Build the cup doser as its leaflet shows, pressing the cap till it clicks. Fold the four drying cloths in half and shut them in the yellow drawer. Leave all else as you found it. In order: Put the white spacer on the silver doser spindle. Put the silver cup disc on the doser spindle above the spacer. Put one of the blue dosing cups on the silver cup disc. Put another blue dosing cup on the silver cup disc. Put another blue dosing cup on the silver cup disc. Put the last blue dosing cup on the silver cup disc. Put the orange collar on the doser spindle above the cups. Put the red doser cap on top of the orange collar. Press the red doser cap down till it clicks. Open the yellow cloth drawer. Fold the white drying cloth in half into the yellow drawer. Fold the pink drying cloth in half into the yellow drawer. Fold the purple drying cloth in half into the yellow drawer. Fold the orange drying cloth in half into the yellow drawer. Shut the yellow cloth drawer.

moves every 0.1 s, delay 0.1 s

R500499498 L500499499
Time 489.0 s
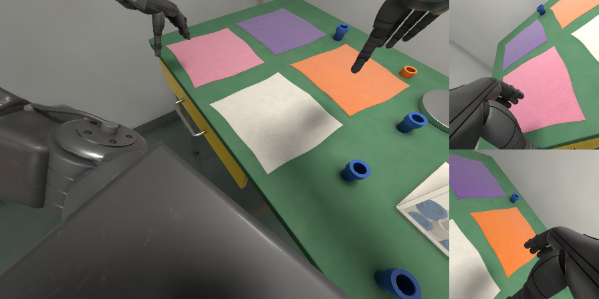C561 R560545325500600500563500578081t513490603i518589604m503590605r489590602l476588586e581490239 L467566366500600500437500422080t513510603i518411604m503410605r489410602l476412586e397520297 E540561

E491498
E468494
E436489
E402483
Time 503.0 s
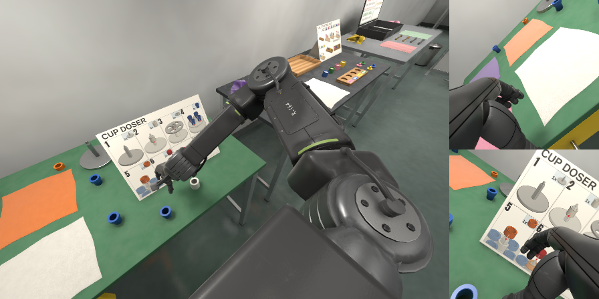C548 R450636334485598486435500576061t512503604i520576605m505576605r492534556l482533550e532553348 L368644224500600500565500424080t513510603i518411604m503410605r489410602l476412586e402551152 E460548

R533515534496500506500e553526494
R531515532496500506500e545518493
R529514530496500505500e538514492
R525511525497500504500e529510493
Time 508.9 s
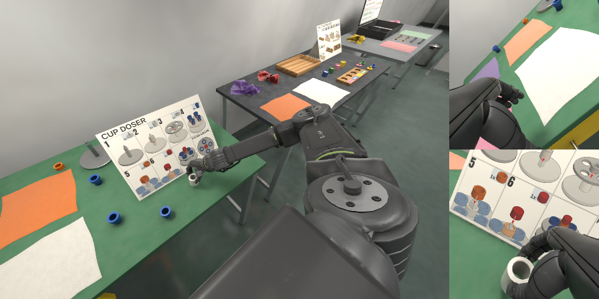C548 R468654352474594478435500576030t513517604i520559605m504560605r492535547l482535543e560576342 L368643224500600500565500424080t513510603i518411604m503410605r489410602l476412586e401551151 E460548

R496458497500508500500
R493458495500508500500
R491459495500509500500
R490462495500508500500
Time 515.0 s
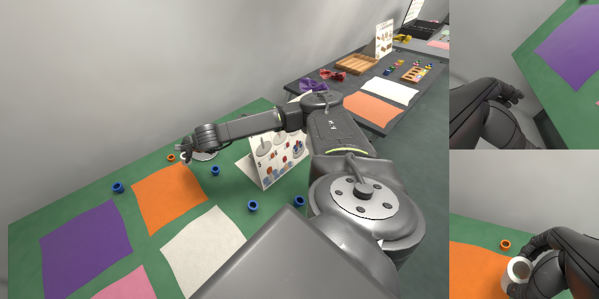C548 R465626358468594489468500595030t512517604i520559605m506560605r491536547l482535543e561568344 L368643224500600500565500424080t513510603i518411604m503410605r489410602l476412586e401551152 E460548

R513501529501518500500
R512501528501518500500t504526492m499486495
R513501528500519500500
R513502529500519500500
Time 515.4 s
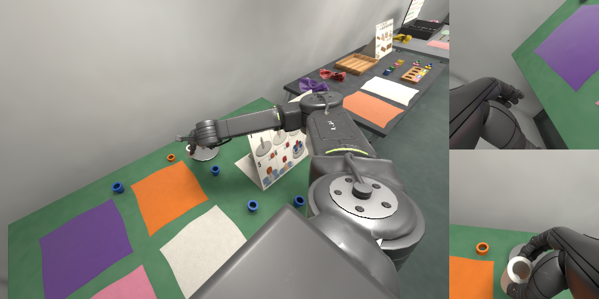C548 R468627368466594496488500599030t513517604i520559605m506560605r491536547l482535543e560568344 L368643224500600500565500424080t513510603i518411604m503410605r489410602l476412586e401551152 E460548

R513502529500519500500
R513502529500518500500
R512501529501518500500
R512501528501518500500
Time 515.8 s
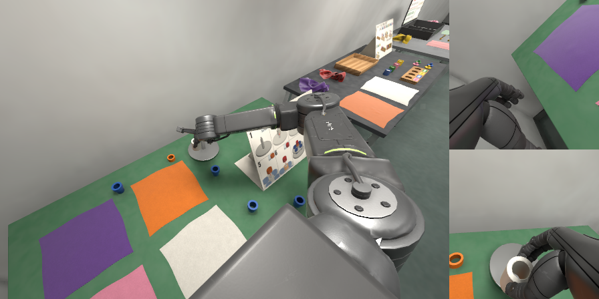C548 R472628378466594503509500600030t514517604i520559605m506560605r491536547l482535543e559569344 L368643224500600500565500424080t513510603i518411604m503410605r489410602l476412586e401551152 E460548

R511501527501517500500
R511501524500516500500
R509500520500513500500t501527492
R507500515500510500500
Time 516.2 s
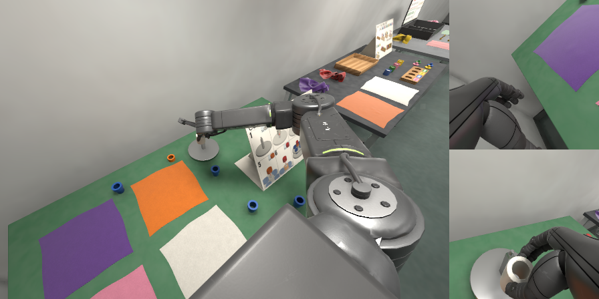C548 R476628387467594510529500596030t514517604i520559605m506560605r491536547l482535543e556570344 L368643224500600500565500424080t513510603i518411604m503410605r489410602l476412586e401551151 E460548

hold
R503499504501503500500
R502499501
hold
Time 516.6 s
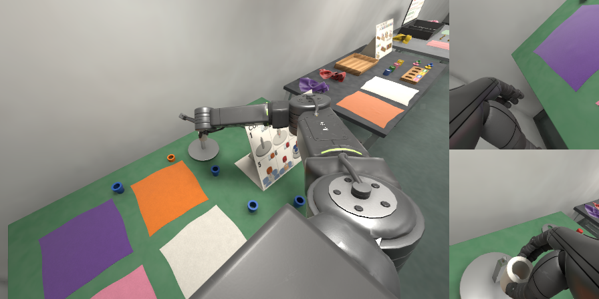C548 R477628391468594512537500593030t514517604i520559605m506560605r491536547l482535543e554570345 L368643223500600500565500424080t513510603i518411604m503410605r489410602l476412586e401551151 E460548

hold
R500500502
R499500506
R497501511
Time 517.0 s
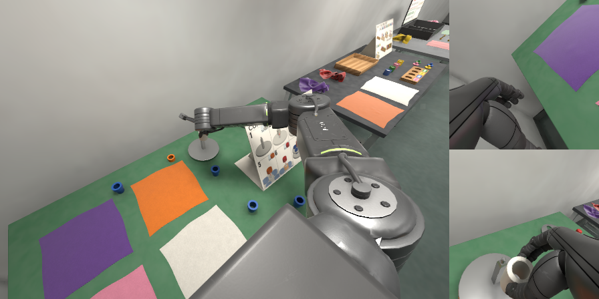C548 R477628392469594513537499593030t514517604i520559605m506560605r491536547l482535543e554570345 L368643224500600500565500424080t513510603i518411604m503410605r489410602l476412586e401551151 E460548

R496502514499500499500
R495504517
R495505520500500498500t500527491
R495506519
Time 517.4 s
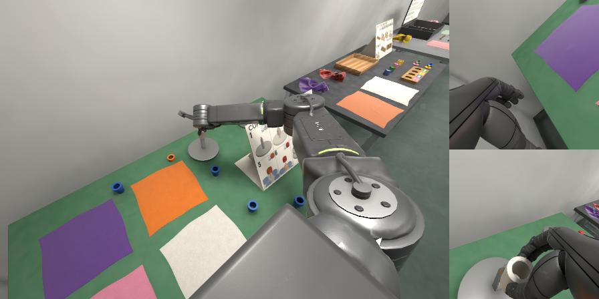C548 R476629397470594512537500593030t514517604i520559605m506560605r491536547l482535543e551571345 L368643224500600500565500424080t513510603i518411604m503410605r489410602l476412586e401551151 E460548

R496506518500500499500
R497505514
R498504511
hold
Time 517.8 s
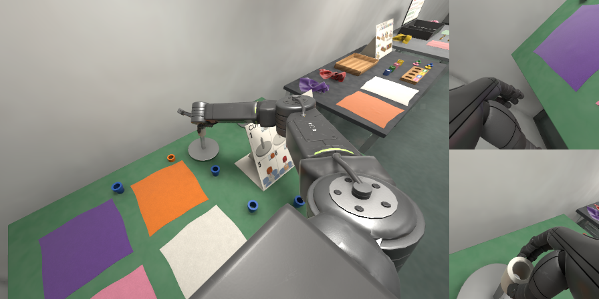C548 R474632403471595512537500593030t512517604i520559605m506560605r491536547l482535543e546572346 L368643223500600500565500424080t513510603i518411604m503410605r489410602l476412586e401551151 E460548

hold
Rt503527492i499487496
hold
hold
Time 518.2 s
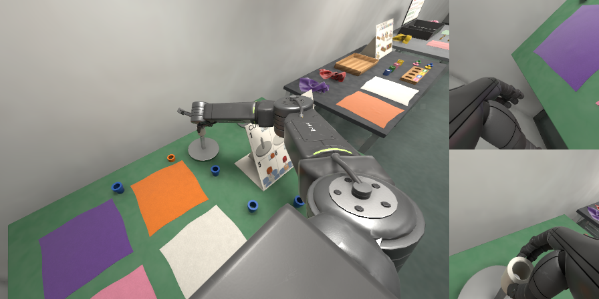C548 R473632404471595512537500593030t512517604i520559605m506560605r491536547l482535543e545572346 L368643223500600500565500424080t513510603i518411604m503410605r489410602l476412586e401551151 E460548

R500501500
R500503500
R500505500
R501506499
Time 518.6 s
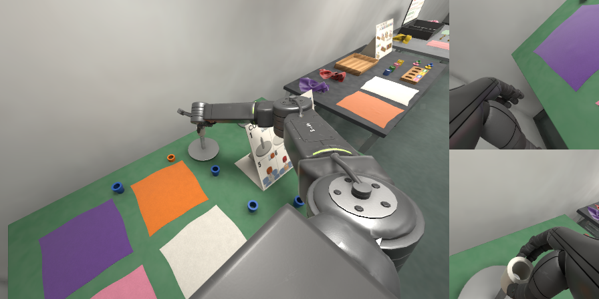C548 R473633404471595512537500593030t512517604i521558605m506560605r491536547l482535543e545572346 L368643223500600500565500424080t513510603i518411604m503410605r489410602l476412586e401551151 E460548

R501506499
R501506499
R501507500t504527492
R501507500
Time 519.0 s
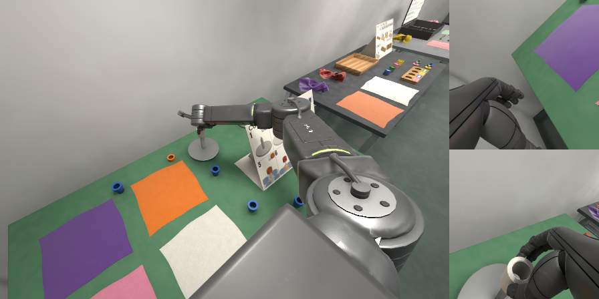C548 R473635404471595512537500593030t512517604i521558605m506560605r491536547l482535543e544573345 L368643223500600500565500424080t513510603i518411604m503410605r489410602l476412586e401551151 E460548

R501507499
R501507499
R501507499
R501507500
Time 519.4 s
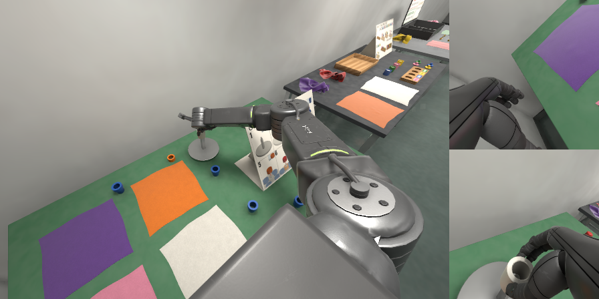C548 R473637404471595512537500593030t513516604i521559605m506560605r491536547l482535543e544574345 L368643223500600500565500424080t513510603i518411604m503410605r489410602l476412586e401551151 E460548

R501506500
R501506499
R501506499
R501507499
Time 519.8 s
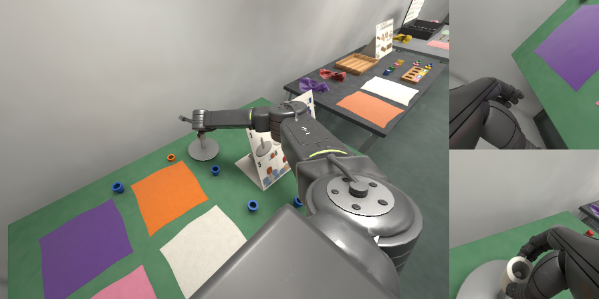C548 R473640404471595512537500593030t513516604i521559605m506560605r491536547l482535543e543576345 L368643223500600500565500424080t513510603i518411604m503410605r489410602l476412586e401551151 E460548

R501507499
R501507499
R501507499
R501507500
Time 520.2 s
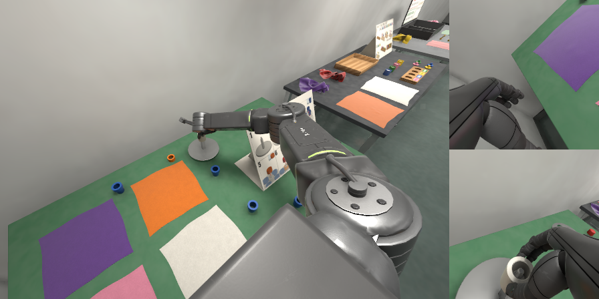C548 R473642404471595512537500593030t513516604i521559605m506560605r491536547l482535543e542577345 L368643223500600500565500424080t513510603i518411604m503410605r489410602l476412586e401551151 E460548

R501507500
R501507500
R501507499
R501507499
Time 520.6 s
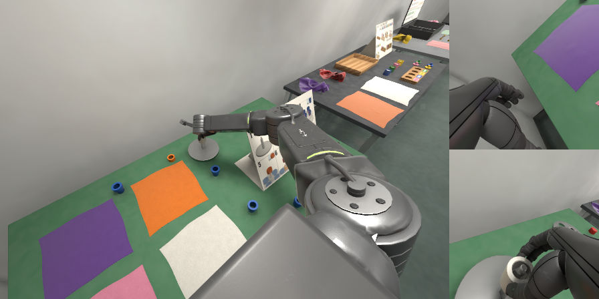C548 R473645404471595512537500593030t513516604i521559605m506560605r491536547l482535543e541578344 L368643223500600500565500424080t513510603i518411604m503410605r489410602l476412586e401551151 E460548

R501507499
R501507499
R501507499
R501506499
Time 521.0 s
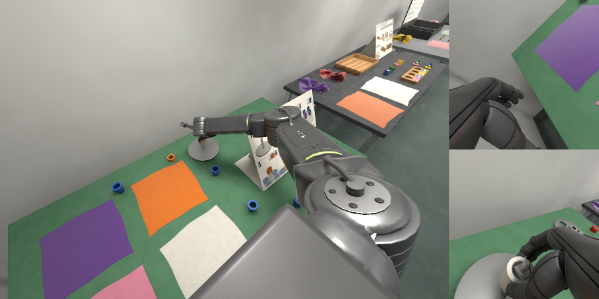C548 R473648404471595512537500593030t513516604i521559605m506560605r491536547l482535543e541579344 L368643223500600500565500424080t513510603i518411604m503410605r489410602l476412586e401551151 E460548

R501506500
R501506500
R501507500
R501507499
